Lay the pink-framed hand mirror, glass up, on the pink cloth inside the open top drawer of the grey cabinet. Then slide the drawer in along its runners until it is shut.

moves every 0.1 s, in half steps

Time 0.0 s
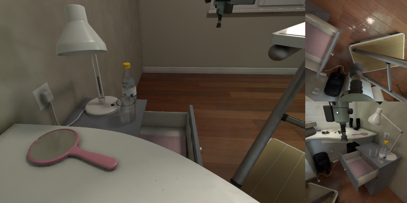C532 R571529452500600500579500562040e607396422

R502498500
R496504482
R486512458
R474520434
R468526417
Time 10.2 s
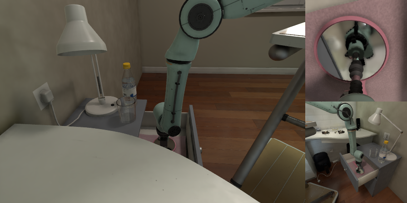C532 R510651394500600500599500489000e532511377

R504512499
hold
hold
R502504500500500500530
R502500500
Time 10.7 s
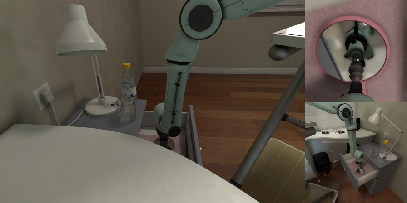C532 R510651394500600500599500489000e532511377

R504496499
R502488500
R502472500
R504452499
R517434492500504510500
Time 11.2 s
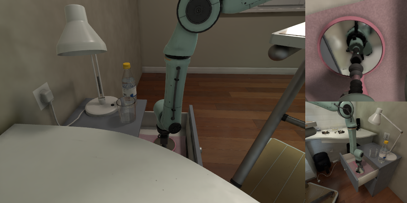C532 R510647394500600500599500488040e529504376

R531420484503506522500
R545412483506508525500e475426420
R554412483506508527500e485436428
R566420482506508527500e491452436
R577430480506508527500e496470448
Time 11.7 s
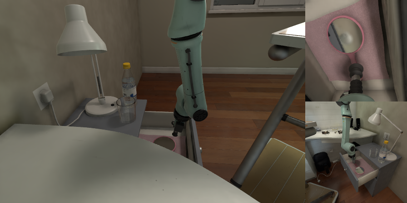C532 R523623389477597506595524482040e524486357

R586442482506508527500
R592456480506508525500
R588482481504508528500
R578508482505510530500
R562540485507510531500
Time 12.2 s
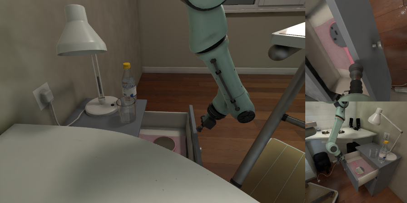C532 R545615384453587514584549476040e525493350

R548566487508510533500e533626502
R532572488507508529500e537614510
R519564492503506522500
R509536496501504512500
R504510499
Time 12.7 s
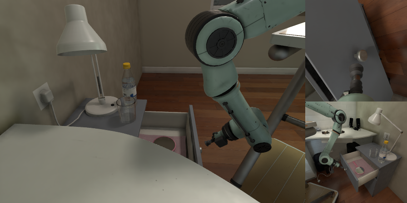C532 R553631381437574522570567474040e533519351

hold
hold
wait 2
R500498502
R499500502
hold
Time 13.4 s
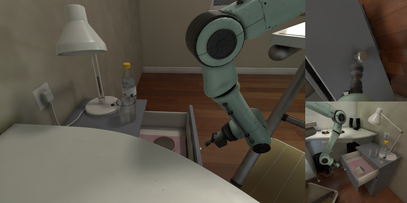C532 R552631381436574522569567474040e533519351

hold
hold
R482494502
R460492505
R452492505
R450494506500498502500
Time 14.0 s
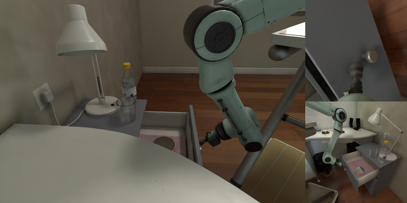C532 R545631382436574522569567474040e531515350

R440496506e489476505
R426496507501496504500e489474507
R418498509501496504500e491476504
R415498508501496504500e492478502
R414498508501494504500e492482502
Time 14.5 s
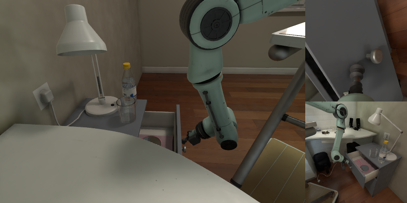C532 R526630384433572520568570477040e529509351

R412496509501494504500e495484503
R414496508501496504500e495488505
R414498508501496504500e497492505
R415498508501496504500e499496504
R417496507501494504500e499498506
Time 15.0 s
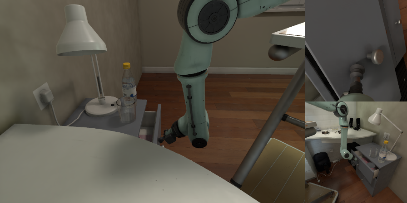C532 R504630387430570518567572480040e528506353

R428496507501496504500e499500506
R440496506501498504500e501502504
R456496504500498502500e501504504
R470496503e501502504
R476496502e500502502
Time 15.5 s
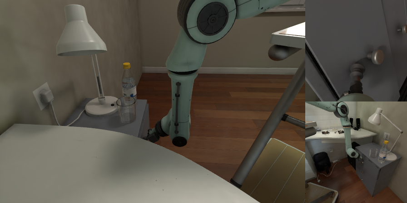C532 R487630388428568516566573483040e528507354

R478496501e500502502
R486498501
hold
hold
R528482497
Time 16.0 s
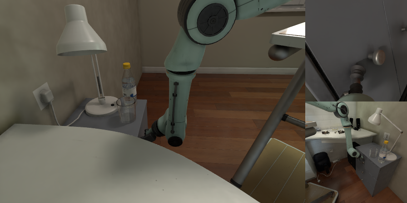C532 R484631389428568516566573483040e528507354

R560466494
R581452493
R583444493
R568446492e490456494
R550456494e493466497
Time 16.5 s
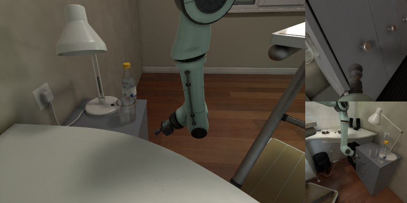C532 R502618387428568516566573483040e525496351

R529474499e496482499
R510490500e500496500
hold
hold
hold
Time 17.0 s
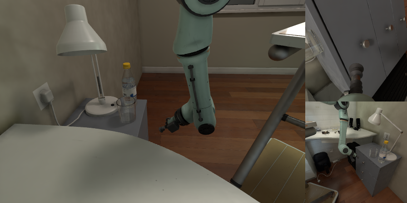C532 R506615386428568516566574483040e525493351

hold
hold
hold
hold
hold
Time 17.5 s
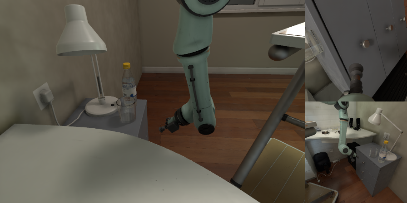C532 R506615386428568516566574483040e525494351

done
